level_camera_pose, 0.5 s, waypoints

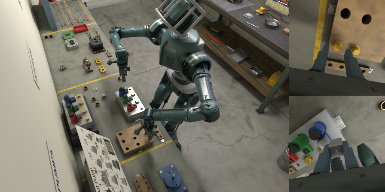R -134 991 1031, 0 100 0, -12 0 99, 25. L 32 1082 635, 1 100 1, -45 0 89, 33. Base. Camera 1160, 1 75 66, 100 -1 0
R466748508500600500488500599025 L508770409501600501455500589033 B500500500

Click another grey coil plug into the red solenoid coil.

R485750468500600499458501591000
